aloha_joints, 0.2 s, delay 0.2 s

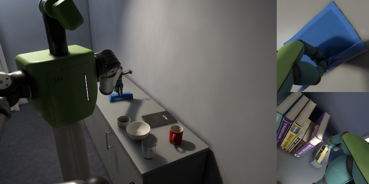R joints 54 34 -64 95 26 -84 73, 614 -177 898, 0 0 -100, 94 -35 0, 96, tips 15 -12 123, 21 106 124, 4 106 125, -13 107 122, -28 104 102. L joints -39 19 129 56 17 -91 24, -347 619 782, 47 -26 -84, 74 -40 53, 0, tips 21 -61 114, 22 -72 128, 4 -78 125, -10 -34 63, -20 -35 59. Camera 846 -328 1552, -65 62 -44, 69 72 0
[-0.673, 0.337, 2.252, 0.983, 0.289, -1.584, 0.422, 0.00, 0.021, -0.061, 0.114, 0.022, -0.072, 0.128, 0.004, -0.078, 0.125, -0.010, -0.034, 0.063, -0.020, -0.035, 0.059, 0.944, 0.595, -1.125, 1.656, 0.452, -1.473, 1.280, 1.00, 0.015, -0.012, 0.123, 0.021, 0.106, 0.124, 0.004, 0.106, 0.125, -0.013, 0.107, 0.122, -0.028, 0.104, 0.102]

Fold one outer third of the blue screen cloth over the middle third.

[-0.812, 0.406, 2.199, 0.705, 0.390, -1.412, 0.408, 0.00, 0.021, -0.065, 0.112, 0.021, -0.060, 0.125, 0.004, -0.078, 0.125, -0.010, -0.034, 0.063, -0.020, -0.035, 0.059, 0.944, 0.595, -1.125, 1.656, 0.451, -1.473, 1.280, 1.00, 0.015, -0.012, 0.123, 0.021, 0.106, 0.124, 0.004, 0.106, 0.125, -0.013, 0.107, 0.122, -0.028, 0.104, 0.102]
